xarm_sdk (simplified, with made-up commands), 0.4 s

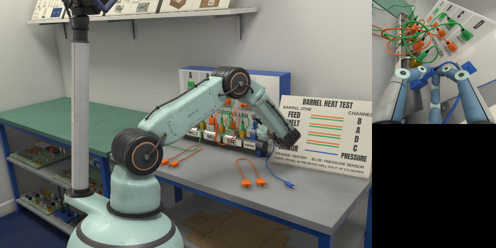R 658 30 935, 52 85 -10, 84 -48 25, 8, tips 0 -16 146, 7 8 144, -5 8 142. Base. Camera -674 -780 1443, 70 64 -30, 66 -75 -7
arm.set_servo_cartesian([658.5, 29.6, 934.7, 111.7, -74.3, 127.8])
arm.set_gripper_position(49)
arm.move_thumb(0.0, -16.4, 146.2)
arm.move_index(7.0, 7.9, 143.9)
arm.move_middle(-5.3, 7.8, 142.3)
base.move(0.0, 0.0, 0.0)

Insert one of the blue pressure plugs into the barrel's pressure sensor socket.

arm.set_servo_cartesian([659.2, 29.5, 924.5, 112.4, -74.3, 127.0])
arm.set_gripper_position(111)
arm.move_thumb(0.0, 11.0, 129.4)
arm.move_index(-19.0, -11.1, 120.9)
arm.move_middle(16.2, -9.5, 122.5)
base.move(0.2, 0.0, 0.0)
